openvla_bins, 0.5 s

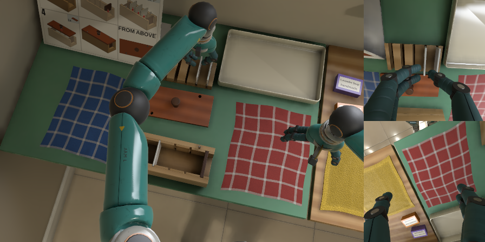R 353 75 977, 1 31 95, -86 -49 17, 126, tips 0 -75 146, 12 74 147, -12 74 147. L 54 -190 1117, 1 32 95, 98 21 -8, 13, tips 0 16 146, 12 -15 147, -12 -15 146. Base. Camera 1121, -1 -31 -95

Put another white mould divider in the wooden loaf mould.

128 128 128 128 128 128 255 128 128 128 128 128 128 128 128 128 130 129 145 128 128 128 27 128 128 128 128 128 128 128 128 128 128 128 128
